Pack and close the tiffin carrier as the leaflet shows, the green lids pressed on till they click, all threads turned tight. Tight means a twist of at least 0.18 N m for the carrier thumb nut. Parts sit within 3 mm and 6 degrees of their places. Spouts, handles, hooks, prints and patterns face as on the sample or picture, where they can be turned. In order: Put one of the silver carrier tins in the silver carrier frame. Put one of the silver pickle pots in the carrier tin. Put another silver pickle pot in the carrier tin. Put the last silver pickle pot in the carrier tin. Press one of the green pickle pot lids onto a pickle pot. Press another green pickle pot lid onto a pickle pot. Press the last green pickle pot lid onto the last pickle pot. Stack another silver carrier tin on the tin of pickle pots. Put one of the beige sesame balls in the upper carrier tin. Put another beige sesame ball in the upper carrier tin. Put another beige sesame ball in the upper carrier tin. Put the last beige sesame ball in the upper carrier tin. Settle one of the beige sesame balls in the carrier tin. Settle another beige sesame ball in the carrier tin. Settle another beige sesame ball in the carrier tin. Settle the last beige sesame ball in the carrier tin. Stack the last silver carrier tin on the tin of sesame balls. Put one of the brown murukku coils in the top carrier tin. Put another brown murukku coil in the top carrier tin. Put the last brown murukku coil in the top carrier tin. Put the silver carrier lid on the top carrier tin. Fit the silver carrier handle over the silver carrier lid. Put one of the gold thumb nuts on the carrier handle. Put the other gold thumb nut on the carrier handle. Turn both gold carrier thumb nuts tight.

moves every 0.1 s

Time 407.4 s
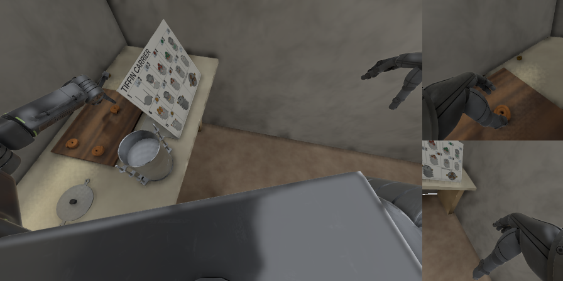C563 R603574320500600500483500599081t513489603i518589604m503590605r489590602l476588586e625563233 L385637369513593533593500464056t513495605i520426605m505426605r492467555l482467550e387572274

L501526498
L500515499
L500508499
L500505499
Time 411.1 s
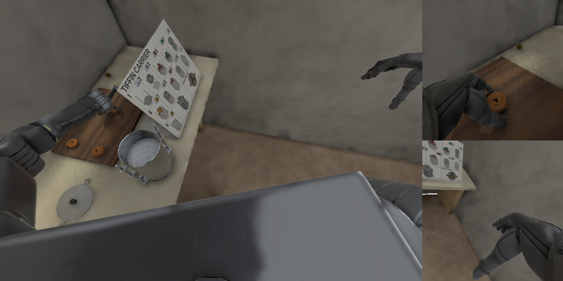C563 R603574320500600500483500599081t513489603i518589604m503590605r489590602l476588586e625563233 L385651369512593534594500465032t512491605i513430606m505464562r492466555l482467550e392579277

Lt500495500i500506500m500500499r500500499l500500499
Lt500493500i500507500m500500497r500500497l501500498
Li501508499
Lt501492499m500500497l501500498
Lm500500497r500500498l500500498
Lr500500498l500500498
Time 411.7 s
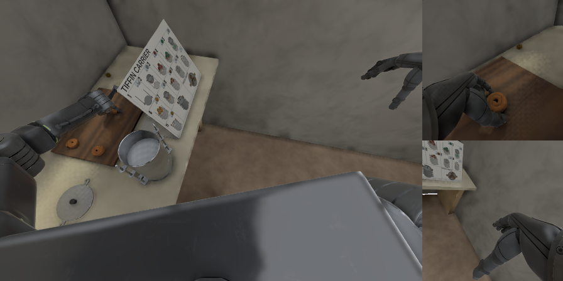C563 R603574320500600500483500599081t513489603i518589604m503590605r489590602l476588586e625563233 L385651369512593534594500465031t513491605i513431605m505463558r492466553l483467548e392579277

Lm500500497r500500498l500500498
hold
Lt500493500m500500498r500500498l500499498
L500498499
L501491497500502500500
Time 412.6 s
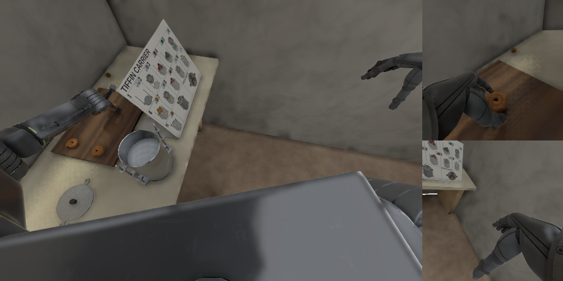C563 R603574320500600500483500599081t513489603i518589604m503590605r489590602l476588586e624563233 L387645366516593532589500454031t513490604i513431605m505462554r492465549l482465544e388577273

L516475477500526500500
L517475476500527500500
L517476476500528499500
L518476476500528499500
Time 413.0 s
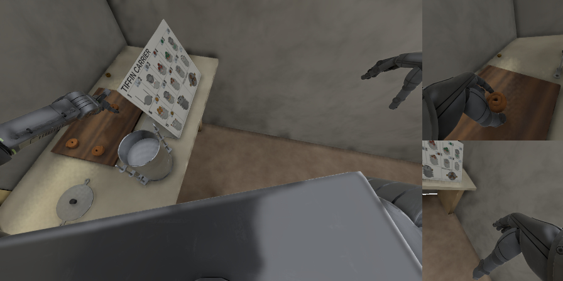C563 R603574320500600500483500599081t513489603i518589604m503590605r489590602l476588586e625563233 L392638359524593527573501432031t513490604i513431605m505462554r492465549l482465544e380570264

L517476477500528499500
L518475477500528500500
L518476477500528500500
L518475476500529500500
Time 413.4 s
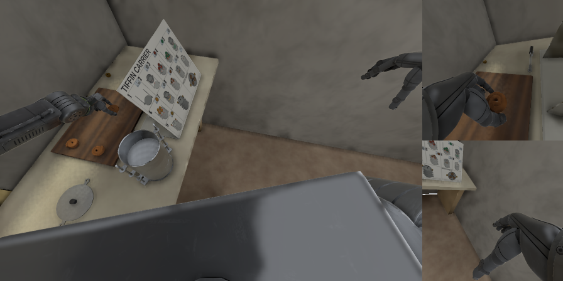C563 R603574320500600500483500599081t513489603i518589604m503590605r489590602l476588586e625563233 L398630352530594518551501414031t513490604i513431605m505462554r492465549l482465544e375565257

L517475477500529500500
L517475476500528499500
L518475477500528499500
L518475477500528499500
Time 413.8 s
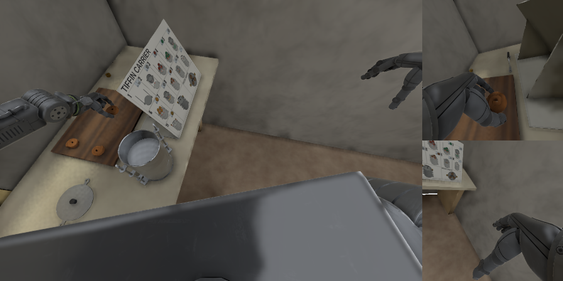C563 R603574320500600500483500599081t513489603i518589604m503590605r489590602l476588586e625563233 L403623345534594509524500403031t513490604i513431605m505462554r492465549l482465544e373560250

L519475477500528500500
L519475477500528500500
L519475477500528500500
L519476477500529499500
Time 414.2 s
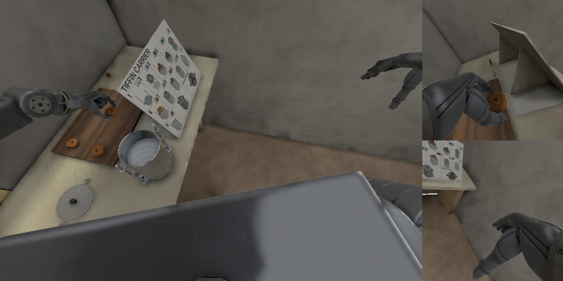C563 R603574320500600500483500599081t513489603i518589604m503590605r489590602l476588586e625563233 L409616338535594498495500400031t513490604i513431605m505462554r492465549l482465544e371557246

L519477477500529499500
L520479476500529499500
L521481475500529499500e499494498
L522484474500528500500
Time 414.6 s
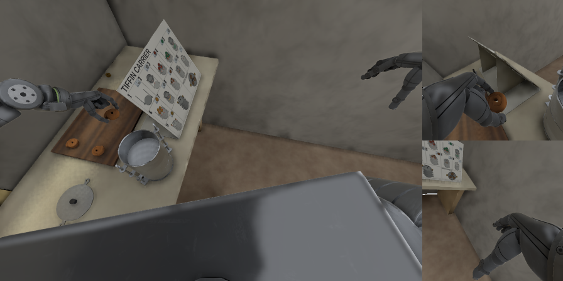C563 R603574320500600500483500599081t513489603i518589604m503590605r489590602l476588586e625563233 L415610330533594488466500406031t513490604i513431605m505462554r492465549l482465544e371556244

L522487473500528500500
L523490472500528500500
L523491471499528499500
L524492471499528499500
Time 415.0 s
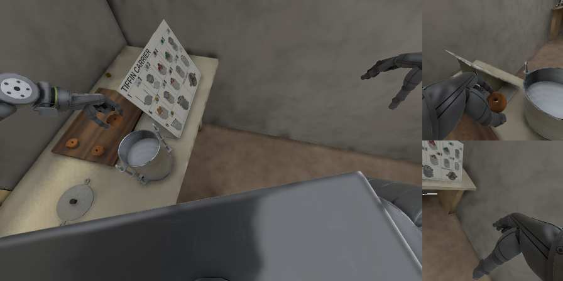C563 R603574320500600500483500599081t513489603i518589604m503590605r489590602l476588586e625563233 L422607322528594479441500420031t513490604i513431605m505462554r492465549l482465544e371555244

L524492470499528499500
L524493471500528500500
L524493470500528500500
L524493471500528500500
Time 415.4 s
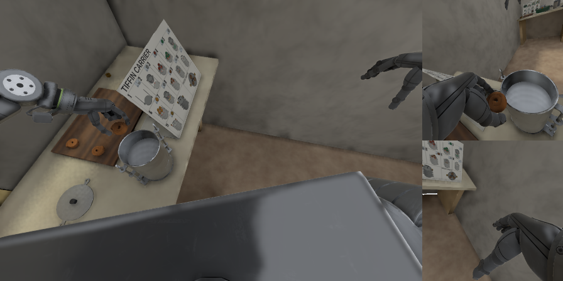C563 R603574320500600500483500599081t513489603i518589604m503590605r489590602l476588586e625563233 L429605313521594472420500440031t513490604i513431605m505462554r492465549l482465544e371555245

L524492470500528500500
L524493470499528500500
L524493470499528500500
L524493470499528500500
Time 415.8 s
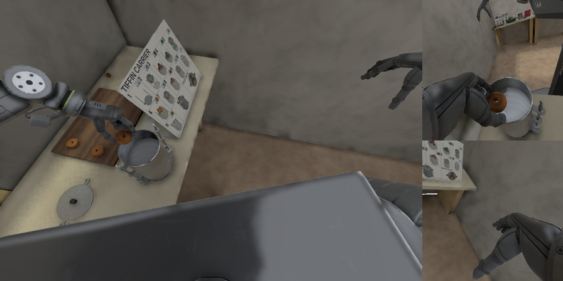C563 R603574320500600500483500599081t513489603i518589604m503590605r489590602l476588586e625563233 L436603304512594467406500466031t513490604i513431605m505462554r492465549l482465544e372556248

L524493471500528500500e504499516
L523498471500527500500e504498516
L522504473500524500500
L516511480499518499500
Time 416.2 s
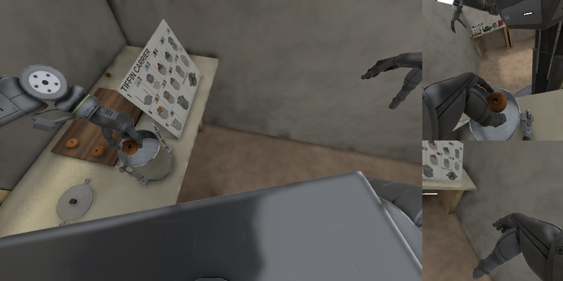C563 R603574320500600500483500599081t513489603i518589604m503590605r489590602l476588586e625563233 L442602295502594465400499493031t513490604i513431605m505462554r492465549l482465544e373555253

L510516487499511499500
L504515493
L501512496500502500500
L500507498
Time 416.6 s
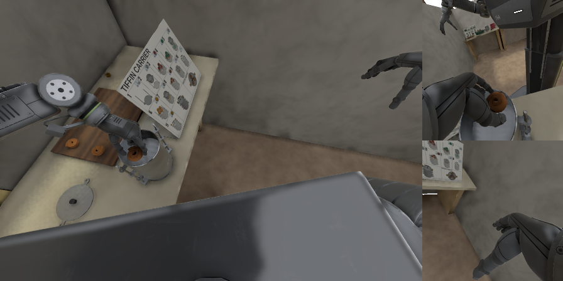C563 R603573320500600500483500599081t513489603i518589604m503590605r489590602l476588586e625563233 L444607293500593464400500500031t513490604i513431605m505462554r492465549l482465544e374557255

L500504499
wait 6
L499500499
hold
hold
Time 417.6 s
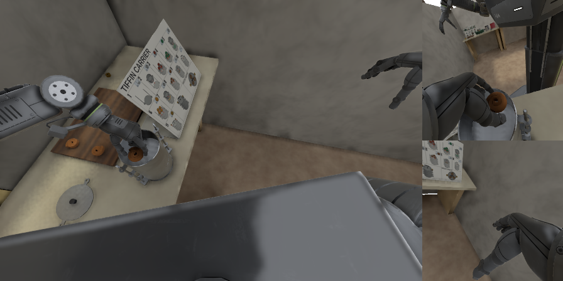C563 R603573320500600500483500599081t513489603i518589604m503590605r489590602l476588586e625563233 L444608293500593464400500500031t513490604i513431605m505462554r492465549l482465544e374557255

Lt499493500r499499499
hold
hold
L498506498
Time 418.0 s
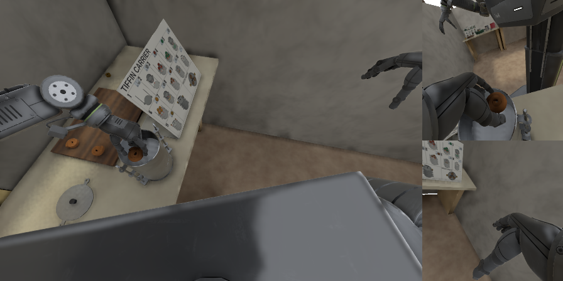C563 R603573320500600500483500599081t513489603i518589604m503590605r489590602l476588586e625563233 L444608293500593464400500500031t511490605i513431605m505462554r491464548l482465544e374557255

L497514498500499499500
L497524498
L497530499
L499532499
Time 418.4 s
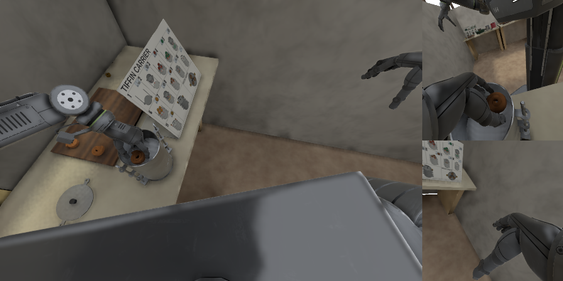C563 R603573320500600500483500599081t513489603i518589604m503590605r489590602l476588586e625563233 L443615293501593464400501499031t511490605i513431605m505462554r491464548l482465544e374559255

L499531499
L500525499
L500518499
L500511499t502493499i501508499
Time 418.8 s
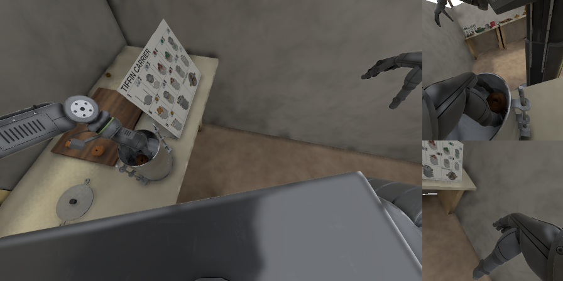C563 R602573320500600500483500599081t513489603i518589604m503590605r489590602l476588586e625563233 L443622293501593464400501499031t511490605i513431605m505462554r491464548l482465544e375563256

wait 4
Lt500496500i500504500
Lt499500500i499500500
Lt500501500i500499500
Lt500502500i500498500
Lt500502500i500498500
Lt500503500i500497500
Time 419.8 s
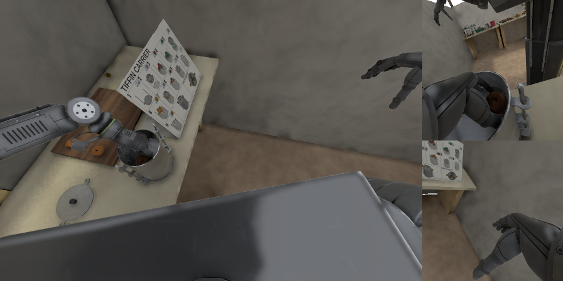C563 R602574320500600500483500599081t513489603i518589604m503590605r489590602l476588586e625563233 L443623293501593464400500499035t513493604i513428605m505462554r491464548l482465544e375563256

Lt500503500i500498500
Lt500504500
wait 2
L499494499
L499485499
L498470500t500499500m500500502r500500501l500500501e497486497
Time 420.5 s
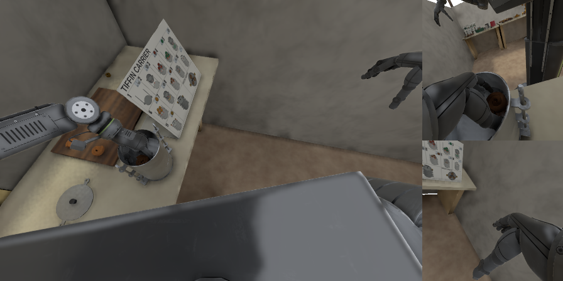C563 R602573320500600500483500599081t513489603i518589604m503590605r489590602l476588586e625563233 L443622293501593464400500499039t513496604i513427605m505462554r491464548l482465544e375563256

L495455501500499500500m500501504r500500503
L483448505500496500500t500498500m500500505r500501503l501502503
L467450510500493500500m500500505l500501503
L450463516500489500500m500500504r501502503
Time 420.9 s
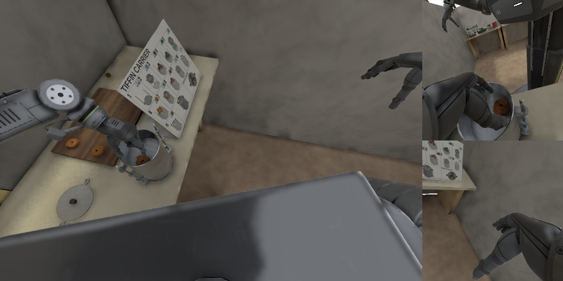C563 R602574320500600500483500599081t513489603i518589604m503590605r489590602l476588586e624563233 L439608295502594465400500496037t513495604i513427605m505463559r491465551l482467546e373557252

L438479520500487500500m500501503r500501503l500500501
L432496522499485500500r500501503l500500501
L430510522499484500500m500500501l500500501
L431522522500484500500r500500502l500500501
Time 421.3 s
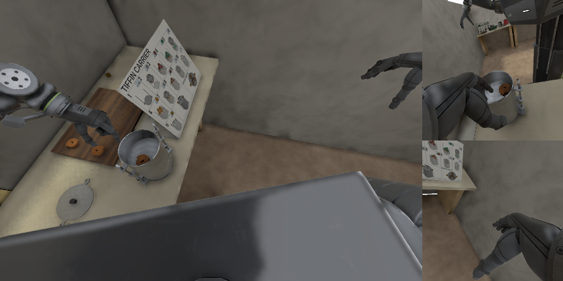C563 R603574320500600500483500599081t513489603i518589604m503590605r489590602l476588586e625563233 L421604302507593465402501481036t513494604i513427605m505464562r491467554l481466548e371556246

L434532521500484500500l500500501
L438541519500484501500e501506504
L442548518500484501500l501500501
L445552517500484502500
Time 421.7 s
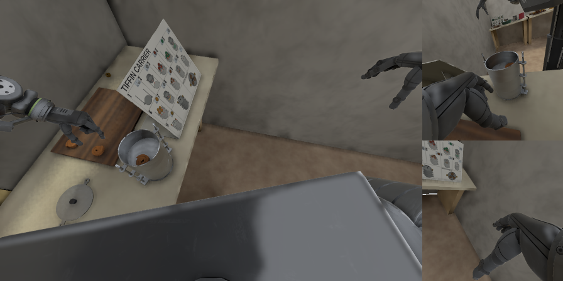C563 R603573320500600500483500599081t513489603i518589604m503590605r489590602l476588586e625563233 L402614308514593466406502465036t513494604i513427605m505463562r492467555l481466549e371557246

L446553517500484502500
L450555516500485502500
L455556514501487502500l500501501
L466552510501490502500
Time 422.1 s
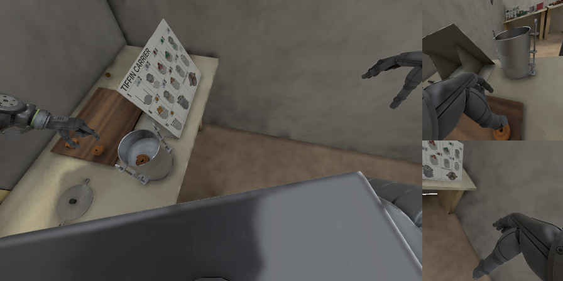C563 R603573320500600500483500599081t513489603i518589604m503590605r489590602l476588586e625563233 L387630314519593468413501451036t513494604i513427605m505463562r492467555l482467549e374563252

L479543505
L489531502
L496519500500498501500
L498511499
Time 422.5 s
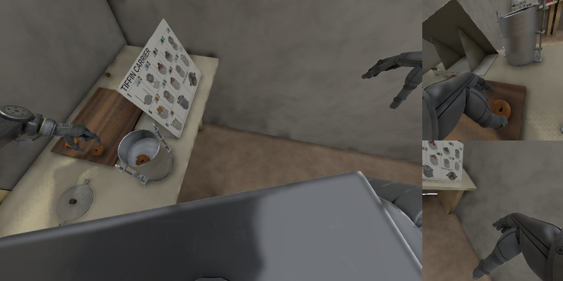C563 R603573320500600500483500599081t513489603i518589604m503590605r489590602l476588586e625563233 L381641315520593470416500446036t513494604i513427605m505463562r492467555l482467550e377569257

hold
L500503499
L500502499
hold
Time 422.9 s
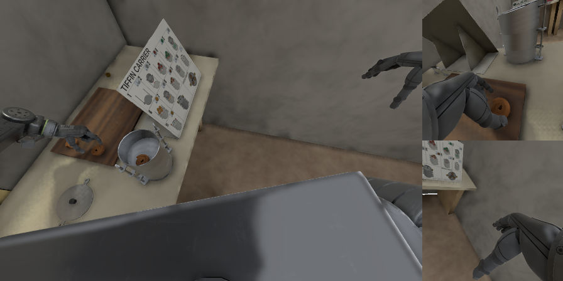C563 R603573320500600500483500599081t513489603i518589604m503590605r489590602l476588586e625563233 L381643315520593470416500445036t513494604i513427605m505463562r492467555l482467550e377570258

hold
hold
L501507500t500502500i500498500
L501514500501501500500t500503500i500497500
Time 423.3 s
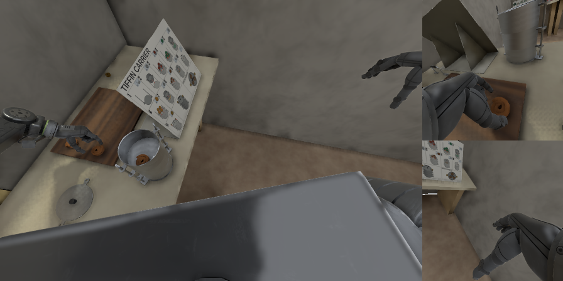C563 R603573320500600500483500599081t513489603i518589604m503590605r489590602l476588586e625563233 L381644316520593470416500445037t513495604i513427605m505463562r492467555l482467550e377570258

L501520500
L501520500
L501515499
hold
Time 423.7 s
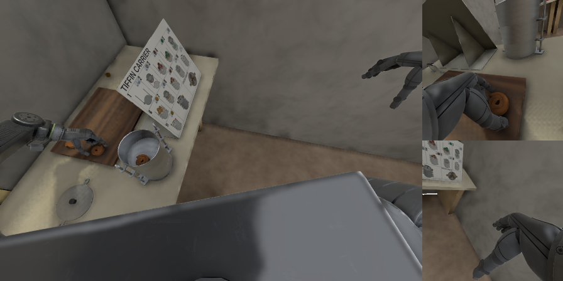C563 R603573320500600500483500599081t513489603i518589604m503590605r489590602l476588586e625563233 L381650316520593470416500446040t513497604i513425605m505463562r492467555l482467550e379574260

hold
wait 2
Lt500496500i500504500
Lt500493500i500506500
Li500506500
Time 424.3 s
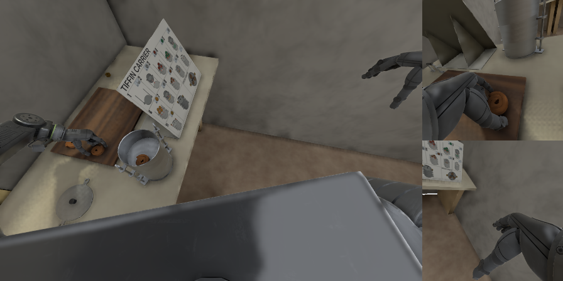C563 R603573320500600500483500599081t513489603i518589604m503590605r489590602l476588586e625563233 L381650316519593470416500446036t513494604i513428605m505463562r492467555l482467550e380575261

Lt500495500i500506500
Lt500496500i500506500
Lt500498500i500504500
Lt501493500i501507500m500500498r500500498l500500498
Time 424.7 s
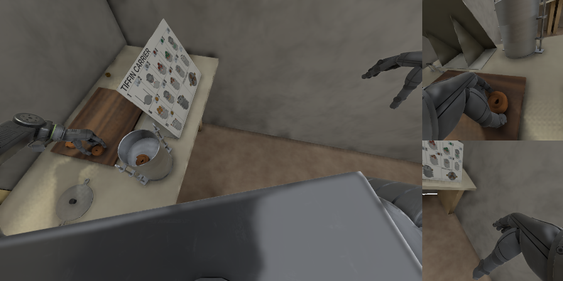C563 R603573320500600500483500599081t513489603i518589604m503590605r489590602l476588586e625563233 L381650316519593470416500446031t512491604i513431605m505463562r492467555l482467550e380575261

Lm500500497l501500498
Lt501491500i501508500r500500497
Lm500500497l501499498
Li500508499m500500497r500500498
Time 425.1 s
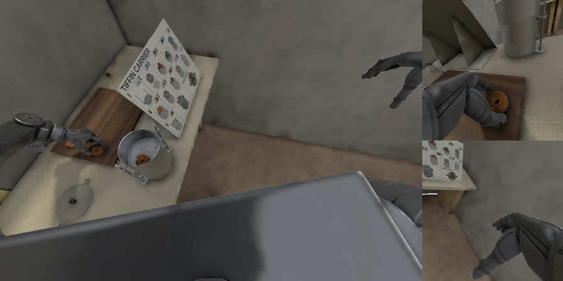C563 R603573320500600500483500599081t513489603i518589604m503590605r489590602l476588586e625563233 L381650316519593470416500446030t513490605i513432606m505463559r492467553l483467547e380575261

Lt500492499r500500498l500500498
hold
Lm500500497r500500498l500500498
hold
L500498499
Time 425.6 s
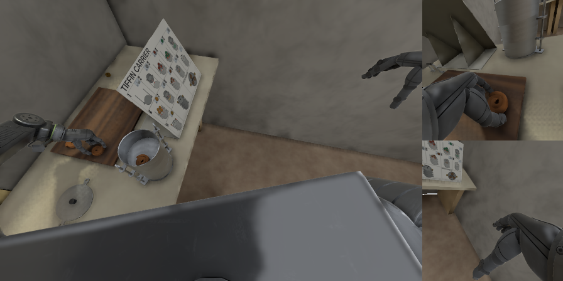C563 R603573320500600500483500599081t513489603i518589604m503590605r489590602l476588586e625563233 L381650316519593470416500446030t513490604i513432605m505463555r492467550l482467545e380575261

L501492499
L503485500m500499500r500499499l500499499
L513478502e492483490
L526475504e490480490
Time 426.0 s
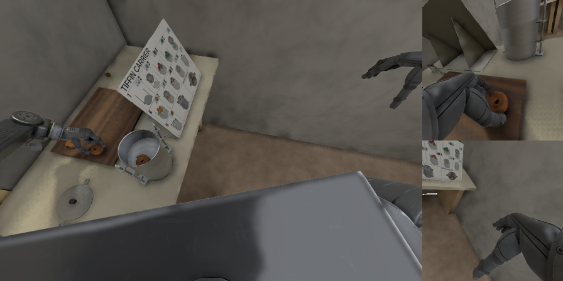C563 R603573320500600500483500599081t513489603i518589604m503590605r489590602l476588586e625563233 L382647316519593470416500446031t513490604i513432605m505462554r492466549l482466544e378572259

L541479506
L552486508r500499499
L556493508
L553496508
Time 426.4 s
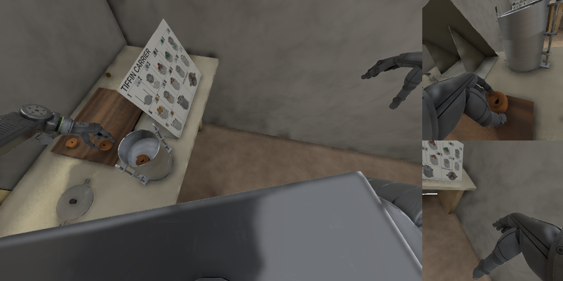C563 R603573320500600500483500599081t513489603i518589604m503590605r489590602l476588586e625563233 L396642318519594470416500446031t513490604i513432605m505462554r492465548l482466544e376568257

L544498506
L533498505
L521498502
hold
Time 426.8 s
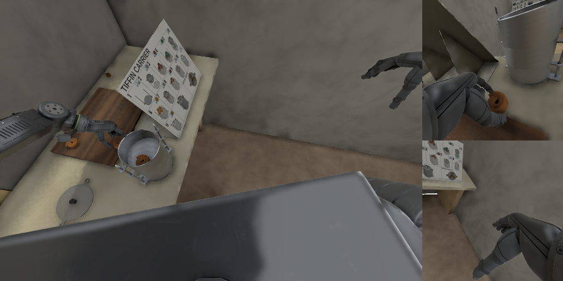C563 R603573320500600500483500599081t513489603i518589604m503590605r489590602l476588586e625563233 L407642320519593470416500446031t513490604i513432605m505462554r492465548l482466544e376568257

L504499500
hold
hold
hold
B500500501
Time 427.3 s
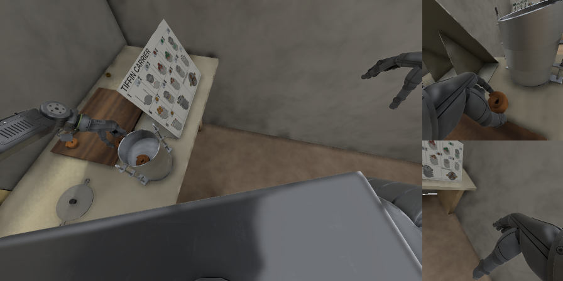C563 R603573320500600500483500599081t513489603i518589604m503590605r489590602l476588586e625563233 L409642320519593470416500446031t513490604i513432605m505462554r492465548l482466544e376568257

B500499508
B501498521
B501496536
B502494550
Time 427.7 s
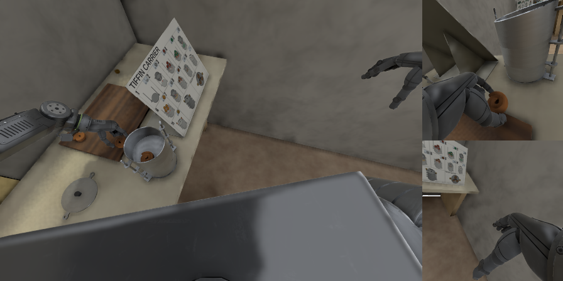C563 R603573320500600500483500599081t513489603i518589604m503590605r489590602l476588586e625563231 L409642320519593470416500446031t513490604i513432605m505462554r492465548l482466544e377568259

B502493561
B503493570
B503492575
B503492577
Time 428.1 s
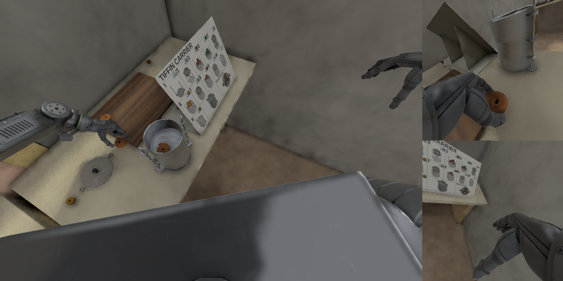C563 R603573320500600500483500599081t513489603i518589604m503590605r489590602l476588586e625563229 L409642320519593470416500446031t513490604i513432605m505462554r492465548l482466544e377568261

B502492574
B502493568
B502493560
B502495549
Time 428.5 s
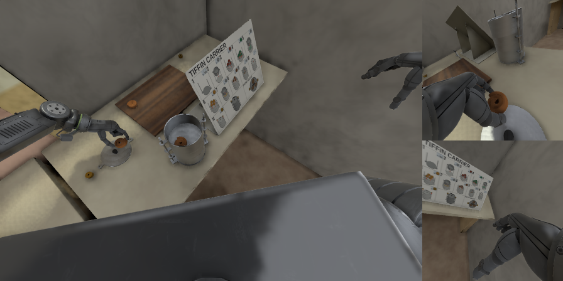C563 R603573320500600500483500599081t513489603i518589604m503590605r489590602l476588586e625563231 L409642320520593470416500446031t513490604i513432605m505462554r492465548l482466544e377568259

B501496535
B501498519
hold
hold
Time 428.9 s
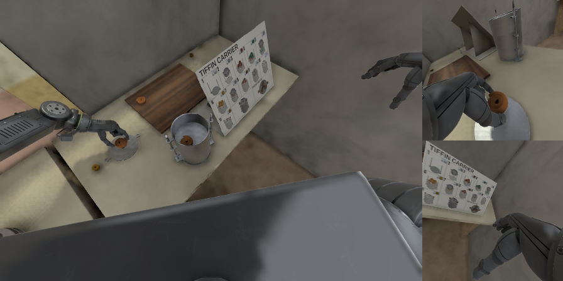C563 R603573320500600500483500599081t513489603i518589604m503590605r489590602l476588586e625563233 L408642320520593470416500446031t513490604i513432605m505462554r492465548l482466544e376568257

hold
hold
L500490499
L502480499500499500500
L507464499500497500500
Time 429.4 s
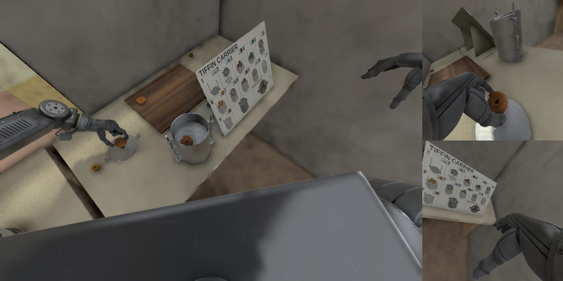C563 R603573320500600500483500599081t513489603i518589604m503590605r489590602l476588586e625563233 L409640320519593470416500446031t513490604i513432605m505462554r492465548l482466544e376567256

L514452499500494500500
L526446498500490500500
L537445497500486500500
L547448497500482499500
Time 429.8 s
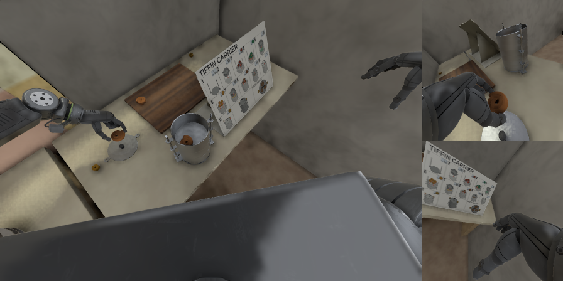C563 R603573320500600500483500599081t513489603i518589604m503590605r489590602l476588586e625563233 L415625320521594472421500439031t513490604i513432605m505462554r492465548l482466544e373562251

L553451496500479499500e494480485
L557454496500477499500
L559456496500476499500
L561459496500476499500
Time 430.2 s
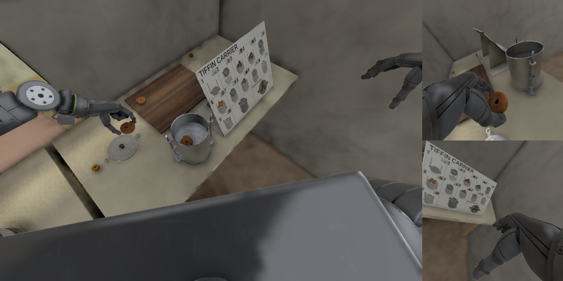C563 R603574320500600500483500599081t513489603i518589604m503590605r489590602l476588586e625563233 L431611320526594477436499423031t513490604i513432605m505462554r492465548l482466544e371556248

L564463496500476498500
L567469496500475498500
L569476495500475498500
L571484495500475499500e518493549
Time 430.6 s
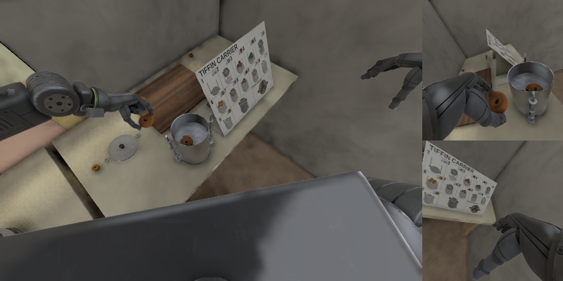C563 R602574320500600500483500599081t513489603i518589604m503590605r489590602l476588586e625563233 L451601319531594484458499409031t513490604i513432605m505462554r492465548l482466544e373553253

L572491496501475499500
L572495496501475499500
L572499497502475498500
L568506497502477498500
